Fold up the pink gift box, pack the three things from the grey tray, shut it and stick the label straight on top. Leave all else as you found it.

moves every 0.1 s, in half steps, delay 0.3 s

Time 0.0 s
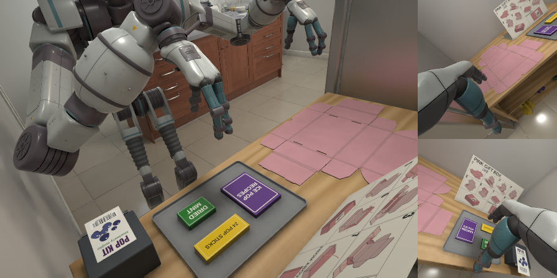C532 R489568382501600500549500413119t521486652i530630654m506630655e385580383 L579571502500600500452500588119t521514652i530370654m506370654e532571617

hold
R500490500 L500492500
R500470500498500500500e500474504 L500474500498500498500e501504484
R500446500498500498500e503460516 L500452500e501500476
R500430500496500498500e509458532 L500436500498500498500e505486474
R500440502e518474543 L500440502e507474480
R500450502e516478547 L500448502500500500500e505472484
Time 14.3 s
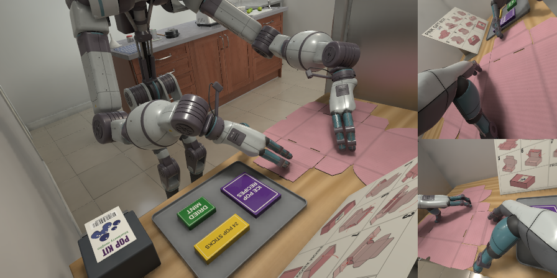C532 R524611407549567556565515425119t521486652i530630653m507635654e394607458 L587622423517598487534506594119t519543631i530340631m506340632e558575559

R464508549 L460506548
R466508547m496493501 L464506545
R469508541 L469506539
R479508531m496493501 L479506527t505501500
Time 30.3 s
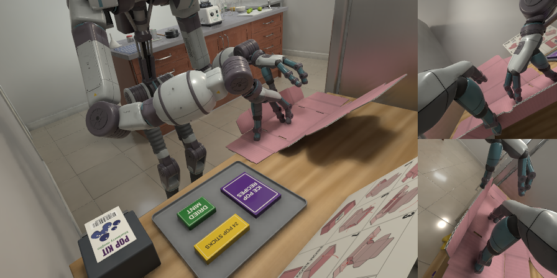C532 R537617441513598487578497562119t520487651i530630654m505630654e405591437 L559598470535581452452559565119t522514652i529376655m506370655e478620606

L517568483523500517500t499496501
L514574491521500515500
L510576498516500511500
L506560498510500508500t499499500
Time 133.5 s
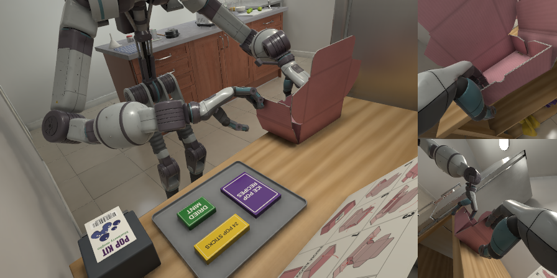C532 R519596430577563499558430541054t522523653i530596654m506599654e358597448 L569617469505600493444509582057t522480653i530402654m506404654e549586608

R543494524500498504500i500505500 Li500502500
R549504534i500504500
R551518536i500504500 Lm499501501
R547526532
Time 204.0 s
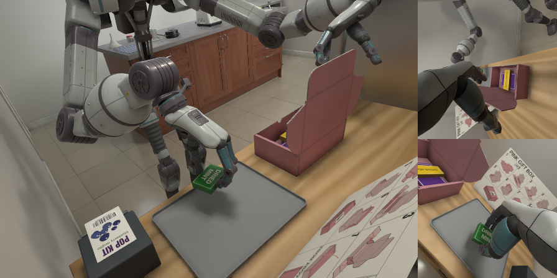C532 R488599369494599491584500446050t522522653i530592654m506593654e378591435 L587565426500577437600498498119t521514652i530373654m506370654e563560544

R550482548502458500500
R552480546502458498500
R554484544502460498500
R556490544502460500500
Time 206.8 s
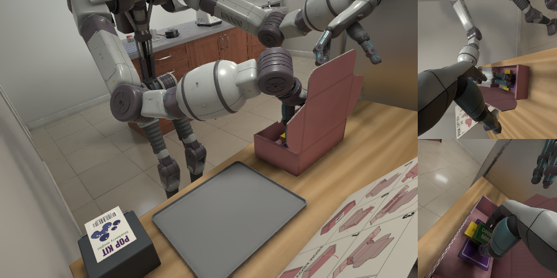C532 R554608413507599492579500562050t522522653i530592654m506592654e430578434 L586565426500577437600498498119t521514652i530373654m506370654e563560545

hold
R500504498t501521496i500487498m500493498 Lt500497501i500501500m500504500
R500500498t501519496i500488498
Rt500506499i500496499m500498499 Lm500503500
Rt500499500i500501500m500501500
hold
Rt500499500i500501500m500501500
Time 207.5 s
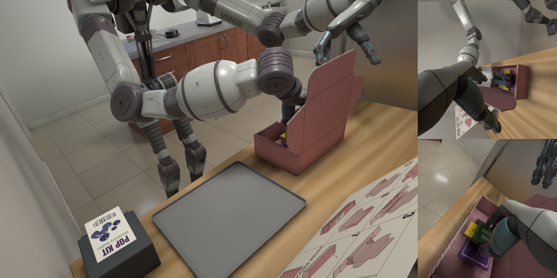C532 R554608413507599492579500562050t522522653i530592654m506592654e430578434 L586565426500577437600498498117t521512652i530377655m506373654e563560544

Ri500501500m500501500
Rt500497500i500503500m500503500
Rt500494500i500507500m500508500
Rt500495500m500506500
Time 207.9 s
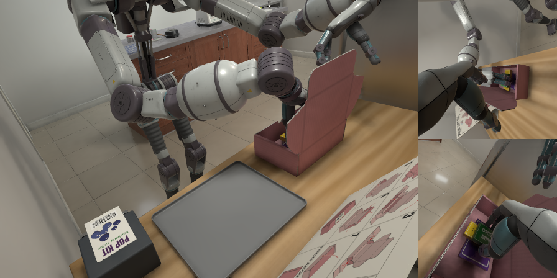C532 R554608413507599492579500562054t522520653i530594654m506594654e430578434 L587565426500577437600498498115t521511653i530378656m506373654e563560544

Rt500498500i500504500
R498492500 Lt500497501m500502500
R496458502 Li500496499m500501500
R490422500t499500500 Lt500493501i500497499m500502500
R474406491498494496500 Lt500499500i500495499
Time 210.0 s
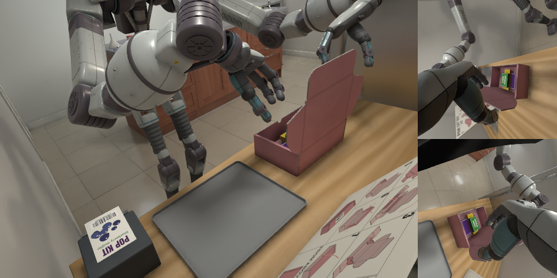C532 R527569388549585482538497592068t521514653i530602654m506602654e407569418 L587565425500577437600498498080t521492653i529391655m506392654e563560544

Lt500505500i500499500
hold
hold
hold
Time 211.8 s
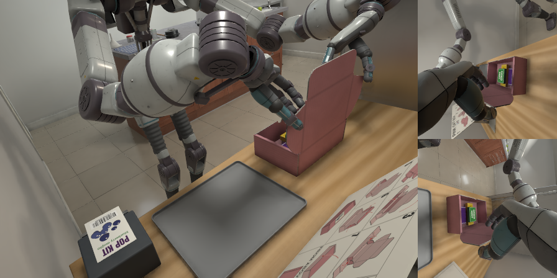C532 R538573382563576483522504597063t521517653i530599654m506600654e415567419 L587574420501576435600497498064t522483653i529400655m506398654e561562541

R498504502500502502500t500504500i500495500m500495500 L498504502i500505500m500505500
R496502504500504502500t500504500i500495500m500495500 L496502502502496498500i500505500m500505500
R496500506500510506500m500495500 L494502504506490498500i500504500m500505500
R496498508500514510500t500499500i500495500m500495500 L492500506510484498500t500496500i500501500m499500500
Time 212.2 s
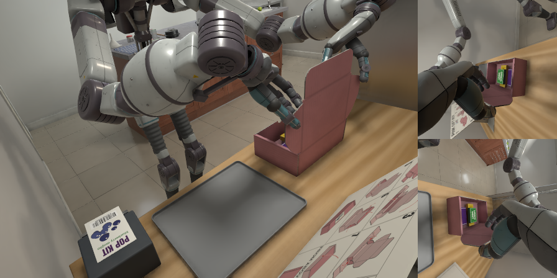C532 R538574383561577481524505597055t521521653i530595654m506597654e414567419 L586574421503577436600496500054t521480653i530406655m506405654e561563543

R496498510500518512500i500496500m500495500 L492498506512482500500t500490499i500504499m500501499
R496500510502518512500i500496500m500495500 L492500506512482500500t501488499i500505499m500501499
R496502510503518514500i500496500m500495500 L492500506512482498500t501487498i500507498m500504499
R496500508501518514500i500496500m500501500 L490500506512482498500t501493499i500503499m500502500
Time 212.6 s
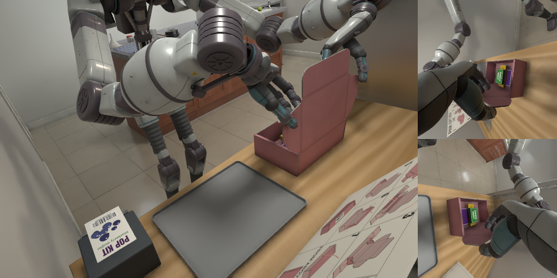C532 R537574384557579478529506595047t521523653i530590654m506591654e413568419 L585575422508579440600494506051t521482653i530411655m506410654e561564544

R496500508500520512500i500496500 L490500504512480498500t500493499i500503500m500502500
R496500510502520512500i500496500 L490500504512480500500i500502500
R499500514508524512500i500496500 L486498503512476506500t501491499i500506500m500506500
R503498518514528509500i500496500 L484498501512472512500t501491498i500506499m500507499
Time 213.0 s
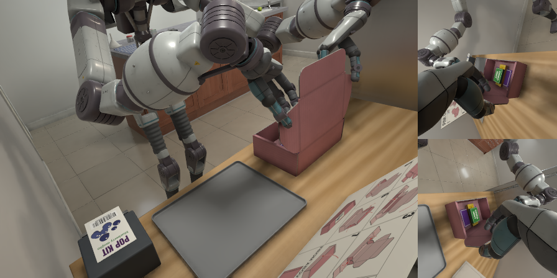C532 R536575385546584472541508591045t521520653i530585654m506586655e413567419 L584575423516584448598492518035t522470652i530417653m506412654e561565546

R507498520516532509500i500495500 L480498499513468516500t501491498i500505499
R507498522518534507500i500495500 L480498499513466516500t501491498i500505499m500506499
R507498522518534505500i500495500 L478498499509466518500
R509500520520532501500t501509499i500499499m500499500 L478500497505466518500t501492499m500503500
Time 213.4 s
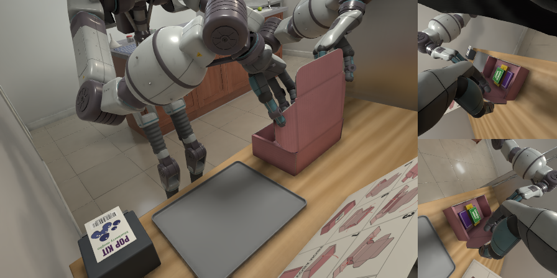C532 R535575388533590471557506582045t520518653i530579654m506589654e414568420 L581575424521590461593494535026t521466652i530423653m506416654e560566546

R511500518520532495500t502515498i500497498m500497499 L480500495499468520500t501492499i500502500m500503500
R513500518520534489500t502519498i500495498m500496499 L482500491495468520500t501492499i500502500m500503500
R513502518520534487500e495544532 L482500491493468522500t501492498i500503500m500503500
R513500516518530487500t501513498i500495499m500496499 L482500491493470520500t501493499i500503500m500503500
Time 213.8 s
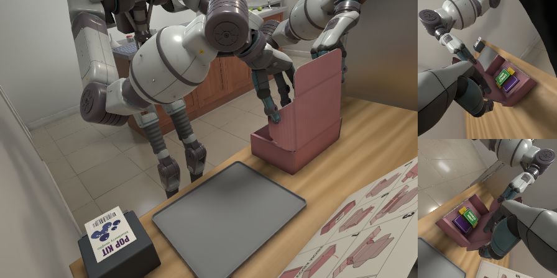C532 R535574392524594475572500569043t520518653i530574654m506588654e414570421 L578575425518594471584500554019t522463651i530427652m506421653e559569546

R510500510512520492500t501511498i500495499m500495499 L488500494495480514500t501493499i500503500m500503500
Rm500495500 Li500503500
R502500502t501508499i500496500 Lt501494499i500503500m500503500
Rt501507499i500497500m500497500 Lt501496499i500501500
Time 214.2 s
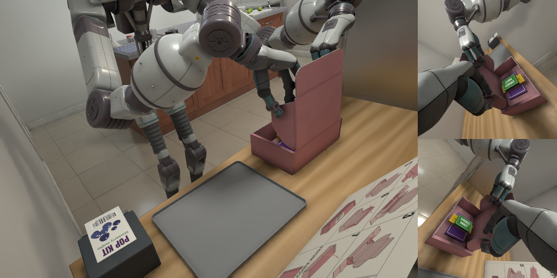C532 R537575395525595483585486550024t521533652i530569652m506584653e414577426 L574575423511595471569514571011t522458651i530430652m506424653e555575548

Rt501508499i500496500m500496500 Lt501495499i500501500
Rt501508499i500496500m500496500 Lt501495499i500501500m500501500
Ri500496500m500496500 Lt501494499i500503500m500502500
Rt501508498i500496499m500496499 Lt501494499m500503500
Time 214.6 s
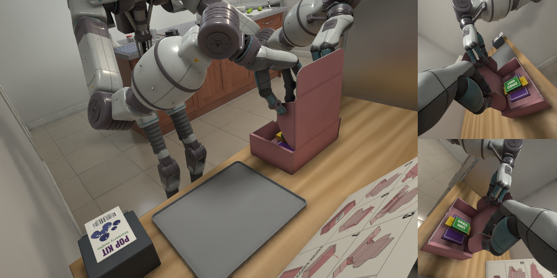C532 R538575395526595484587484547014t521538652i530564652m506579653e413579427 L573575423509595471566516573005t522455651i530433652m506427653e554576548

Rt501508498i500495499m500496500 Lt501494498i500504499
Rt501509498 Lt501493498m500503500
Rm500498500 Lt501492498i500504499
Rt501510498i499495499m500498500
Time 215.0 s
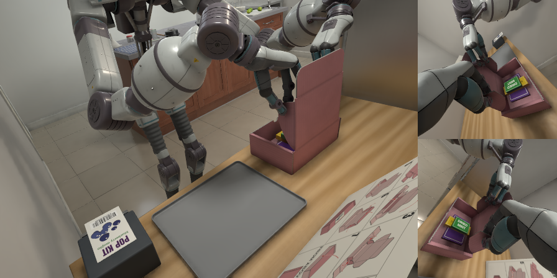C532 R538574395526595484587484547007t521541652i530561652m506574653e413579427 L573575423509595470566516573002t522454651i530434653m506429653e554576548

Rt501511497i499494498m500498499 Li499505499m500502499
Rm500498500 Lt501491497
Rt502512497i500493498m500498500 Li499506498
R492506508494498496500 L492506508494500494500
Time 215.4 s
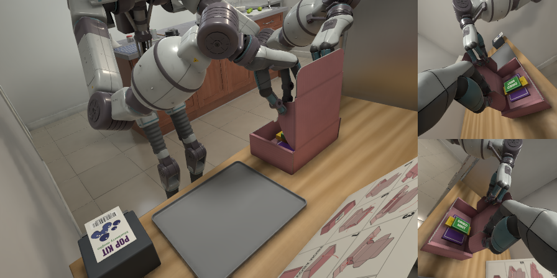C532 R538574395526595484587484547005t521541652i530560653m506571653e413579427 L573575423509595470566516573000t522453651i530434653m506432653e554576548

R477514523486498489500 L479514525486500489500
R465522533479498485500 L467520539479500485500m500502500
R463524535477498481500i499493497 L463522539477502483500e467560571
R471524531475498481500 L469522533475502481500
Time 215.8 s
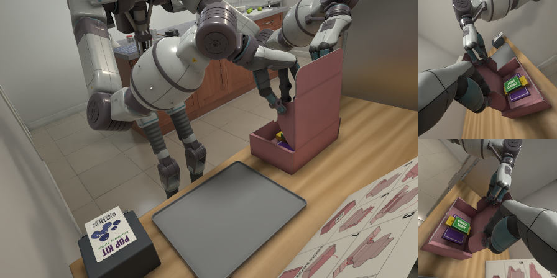C532 R536575397529593480586483548003t521541652i530560654m506569653e410581429 L572576425513593467566517573000t521453651i529435653m506432653e553579553

R477528527475500481500t502512497i499491497m500498500 L475526527475502479500
R481532525475500481500 L479530523475502479500t502490497
R483532525475498479500 L479532521475502479500
R485536523473498479500 L481534519475502479500
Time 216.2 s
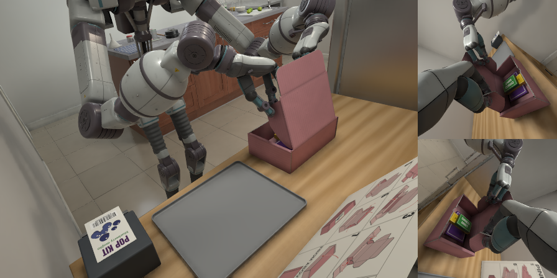C532 R531578402540586467584481551002t521542652i530560654m506568653e399589434 L567579431522586454568520570000t521453651i529435653m506433653e548588563

R487538518473498481500 L483536519475502479500
R489538516473496481500e448536550 L485538517475504479500
R489538514473496481500 L487538515475504479500
R489540514473498481500 L489538514475504477500e450532554
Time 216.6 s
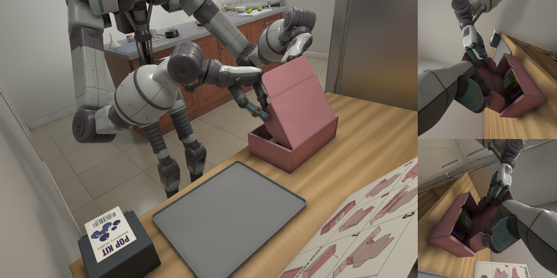C532 R527584406552570451581478555001t521542652i530559654m506567653e384599445 L563585435535571439572522566000t521453651i529435653m506433653e538598580

R491540514473498483500 L488538512475502477500
R490542512471498483500 L490540510477502477500
R492542510471498483500 L490542508477502477500
R494536506477498485500 L494534506481502481500
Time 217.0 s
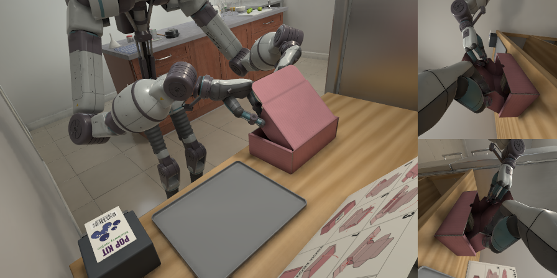C532 R525589408560556442578478559001t520542652i530559654m506567653e376603452 L562590438542556429576522562000t521453651i529435653m506433653e531603589

R498520504488498492500 L496520504
hold
hold
R500506500
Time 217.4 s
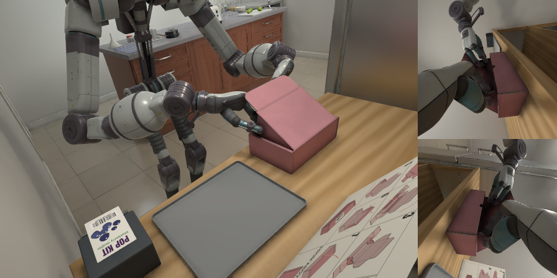C532 R524595410565539435575480563001t520542652i530559654m506567653e367606458 L561596440548539422579520559000t521453651i529435653m506433653e524607598

Rt504513497 Li500507497
Re506506510
R502502500e517518529
Re530530547
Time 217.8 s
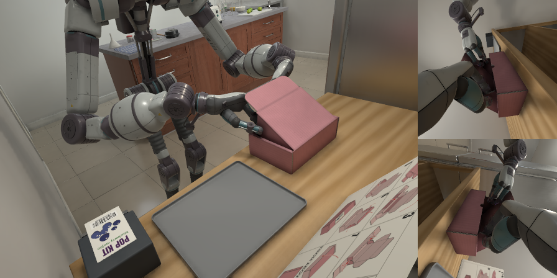C532 R524595410565538435575481564001t521542653i530559654m506567653e366605458 L561596440549539422579520559000t521453651i529435653m506433653e523607599

R504502502e536534557
Re540534561 Lm500499500
Re544530562
R502504502e546530564
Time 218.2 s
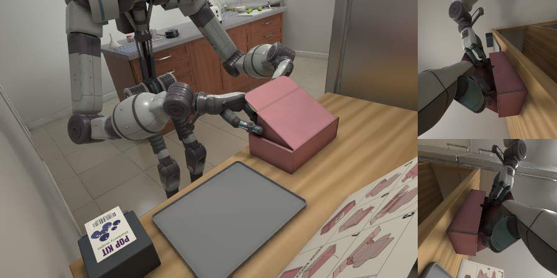C532 R523595410566538435575481564001t521542653i530560654m506567653e368608463 L561596440549539422579520559000t521453652i529435653m506433653e523607599

R504502502e550528564 Lm500502499
Re548522558
R502502502500500500500
R502502500
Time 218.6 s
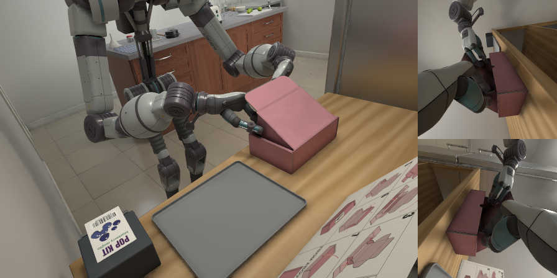C532 R523595410566538435575481564001t521542653i530560654m506567653e376614475 L561596440549539422579520559000t521453651i529435653m506432653e523607599

L498504498
hold
hold
R502502502t503510497i499492497
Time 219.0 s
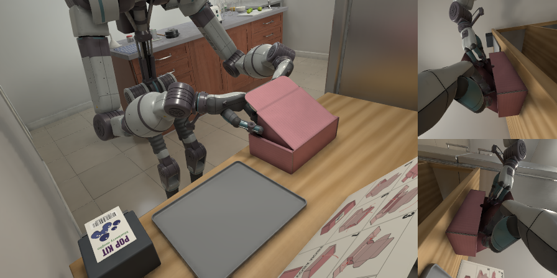C532 R523595410565538435575480564001t521542653i530560654m506567653e382617482 L561596440549539422579520559000t521453652i529435653m506433653e523607599

Rt501504499i500497499
R500504502500498500500t500499500i500501500
Rt500501500i500501500
R498504502500496502500t500501500m500501500
Re500500498
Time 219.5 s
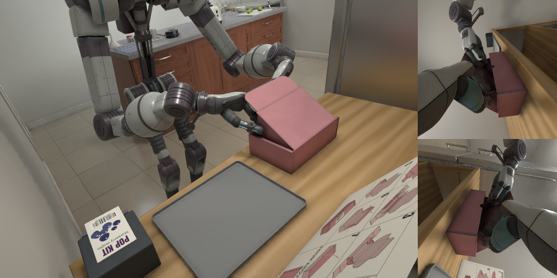C532 R523596410566538435575480564003t521540653i530560654m506567653e382617482 L561596440549539422579520559000t521453651i529435653m506433653e523607599

Rt502501499i501505501m500502500
R494502508500498498500t502503499i501508502
R469502535494498494500t503499499i501510501m500504500
R442502564488500490500t503503499i500509501m500502500e422510559
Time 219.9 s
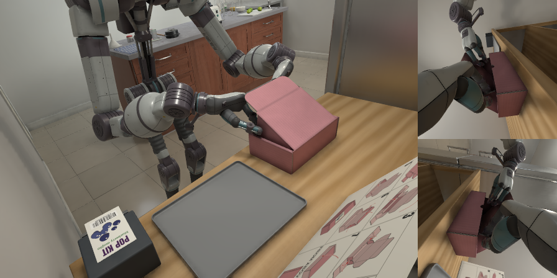C532 R523596410566538436574481565004t520538654i530558653m506567653e381617481 L561596440549539422579520559000t521453651i529435653m506433653e523607599

R428498565492500490500t502499499i500509500m500505500e414506563
R431490539498500492500t501500500m500503501e425498539
R444482498506498496500t499495500i500510500m500507501e444488500
R453486470512498500500t499497500i500508500e461486475 Lt502495499i500504499m500501500
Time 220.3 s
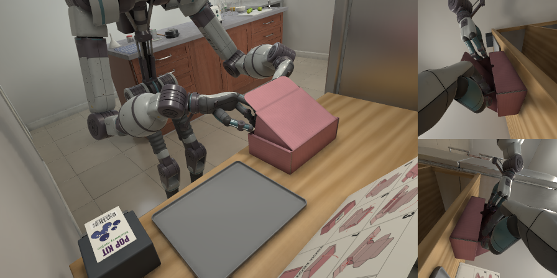C532 R514596420568532434572481566010t522538653i530567654m506571653e369618490 L561596440549539422579520558000t521453651i529435653m506433653e523607599

R460482455514498501500t499494500i500510500m500507501e473486463 Lt502493499i500505499
R460484455514498501500t499497501i500505501m500504501e477486463 Lt503492498i500506498m500502500
R464478459516498501500t500494501i500506501m499506501 Lt503490497i500507497m500503499
R469472465520498501500t500497500i500503500m499504500
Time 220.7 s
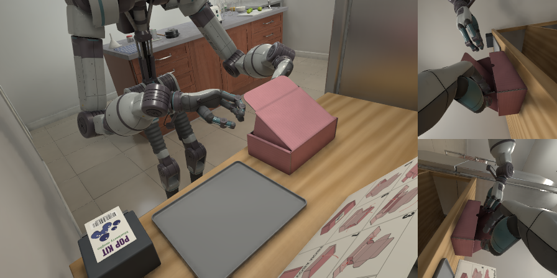C532 R504593417570535437571476566023t522534653i530577654m506578654e360616488 L561596440548539422579519558000t521453652i529435653m506432654e523607599

R479462473528498503500t500494500i500506500m500506500 Lt503491498i500506498
R491454482536496503500t500499500i500502500m500501500 Lt502493498i500505498m500502499
R500448488538496503500t500496500i500504500m500503500 Lt502492498i500506498m500503499
R504450492538494503500m500502500 Lt502493498i500505498m500502499
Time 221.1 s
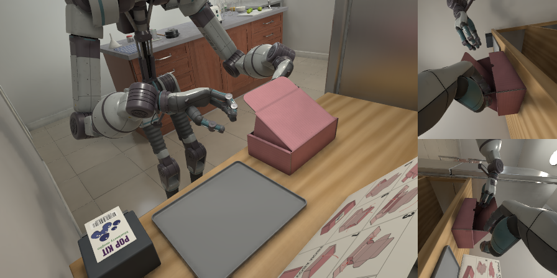C532 R498588411570542443571469564033t521529653i530582655m505583654e357614482 L561596440549539422579519558000t521453652i529435653m506432654e523607599

R504448494538494503500t500494500i500506500m500506500e534490453
R504448494540496503500t500498500i500502500m500503500 Lt503491497i500506498m500503499
R504450494540496503500t500495500i500505500m500505500 Lt503489497i500507498m500504499
R506448492538494503500t500498500i500502500m500502500 Li500508497
